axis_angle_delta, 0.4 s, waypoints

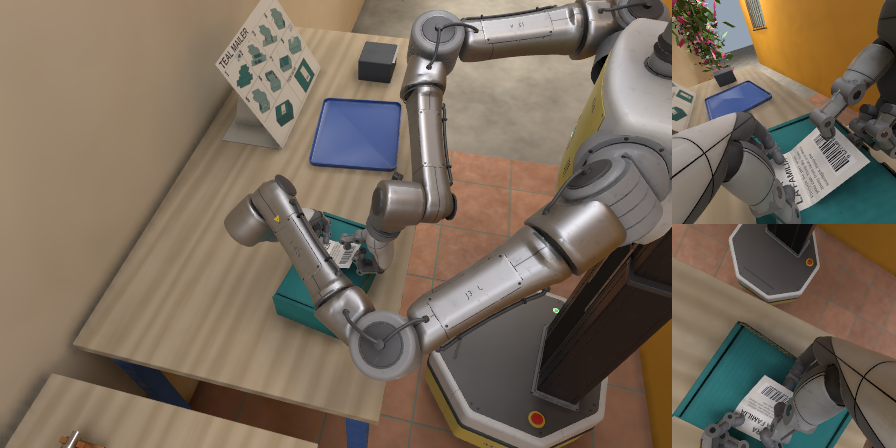R 486 265 118, 79 0 -61, -61 7 -79, 5, tips 17 36 123, 18 66 123, 7 47 80, -11 43 71. L 554 262 84, -35 0 -94, 1 100 0, 17, tips 16 -28 122, 18 -74 123, 7 -47 80, -11 -43 71. Base. Camera 250 805 957, 27 -56 -78, -91 -41 -3

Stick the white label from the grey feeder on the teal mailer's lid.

right position: 0.0 0.0 0.0; rotation: -0.18 0.97 0.14 0.1; thumb: 0.0 0.0 0.0; index: -0.1 -0.1 0.1; middle: 0.0 0.0 0.0; ring: 0.0 0.0 0.0
left position: 0.0 0.1 -0.8; rotation: -0.33 -0.87 0.36 0.1; gripper: 1.0; thumb: 0.0 -0.6 0.0; index: 0.0 0.6 -0.1; middle: 0.0 0.0 -0.3; ring: 0.0 -0.1 -0.3
base: 0.0 0.0 0.0
